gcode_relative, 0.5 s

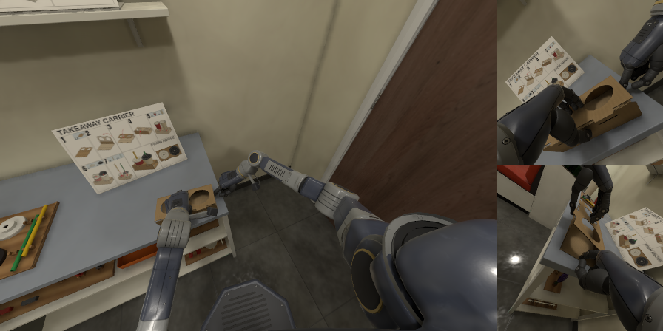R 526 -21 -1, 1 16 -99, 6 99 16, 0, tips 33 78 95, 28 110 121, 6 40 64, -10 37 59, -22 37 55. L 460 134 71, 28 5 -96, -95 -14 -29, 48, tips 15 -14 124, 21 -75 125, 4 -78 125, -12 -74 122, -27 -76 109. Base. Camera 105 -20 657, 64 -16 -75, -24 -97 0

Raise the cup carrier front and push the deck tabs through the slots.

T1 G91 G1 X-0.4 Y-0.1 Z0.3
T2 G91 G1 X5.3 Y0.1 Z-2.5 A-0.6 B3.6 C-0.1 S35.3
T2 M100 (thumb) 0.0 7.0 0.3
T2 M100 (index) -0.1 -4.1 0.0
T2 M100 (little) 0.1 1.6 0.0
